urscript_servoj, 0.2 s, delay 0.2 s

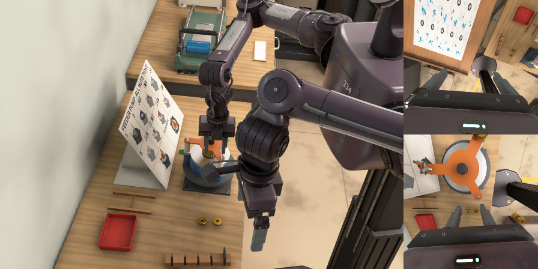R joints 76 60 -98 117 -74 -16 65, 375 -238 219, 0 1 -100, -99 17 0, 44. L joints 161 48 -142 112 -85 41 135, 415 298 541, 0 0 -100, 0 -100 0, 110. Torso joints 922. Base. Camera 611 836 1245, -13 -74 -66, -99 14 4
servoj([1.3265, 1.0557, -1.7178, 2.0436, -1.2916, -0.2716, 1.1261]) # right
rq_move(154) # right
servoj([2.8166, 0.8431, -2.4808, 1.9583, -1.4774, 0.7098, 2.3548]) # left
rq_move(0) # left
set_torso([0.922])
set_base([0.000, 0.000, 0.0000])

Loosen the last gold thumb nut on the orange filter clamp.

servoj([1.2631, 1.2813, -1.6437, 2.1123, -1.2898, -0.2622, 1.7488]) # right
servoj([2.8157, 0.8425, -2.4806, 1.9582, -1.4767, 0.7092, 2.3555]) # left
set_base([0.000, 0.000, 0.0003])
